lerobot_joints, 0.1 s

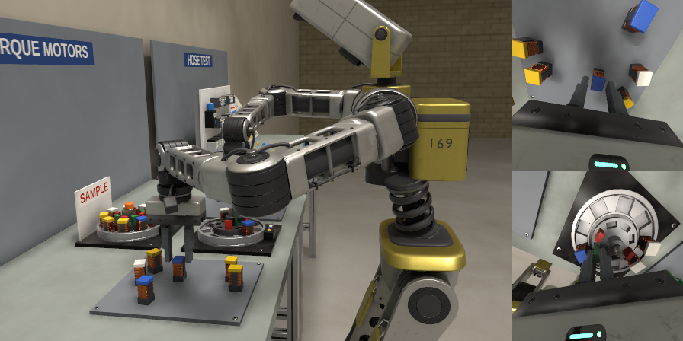R joints 93 17 -100 102 -89 80 37, 386 -12 73, -1 0 -100, 73 -68 0, 9. L joints 71 50 -76 99 -102 91 -41, 455 236 53, 0 0 -100, 100 3 0, 33. Torso joints 436. Base. Camera 116 1102 422, 19 -96 -21, -98 -19 -2
{"right_j1.pos": 92.6, "right_j2.pos": 17.3, "right_j3.pos": -100.3, "right_j4.pos": 101.9, "right_j5.pos": -89.2, "right_j6.pos": 80.3, "right_j7.pos": 37.4, "right_grip.pos": 8, "left_j1.pos": 70.8, "left_j2.pos": 49.8, "left_j3.pos": -75.5, "left_j4.pos": 99.2, "left_j5.pos": -102.0, "left_j6.pos": 91.3, "left_j7.pos": -40.5, "left_grip.pos": 30, "t1.pos": 436.2, "forward.pos": 0.0, "left.pos": 0.0, "turn_left.pos": 0.0}

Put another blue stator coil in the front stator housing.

{"right_j1.pos": 91.5, "right_j2.pos": 17.2, "right_j3.pos": -101.1, "right_j4.pos": 101.7, "right_j5.pos": -90.5, "right_j6.pos": 79.4, "right_j7.pos": 37.6, "right_grip.pos": 0, "left_j1.pos": 69.9, "left_j2.pos": 49.6, "left_j3.pos": -75.9, "left_j4.pos": 98.7, "left_j5.pos": -102.7, "left_j6.pos": 90.3, "left_j7.pos": -40.7, "left_grip.pos": 30, "t1.pos": 436.3, "forward.pos": 0.0, "left.pos": 0.0, "turn_left.pos": 0.0}
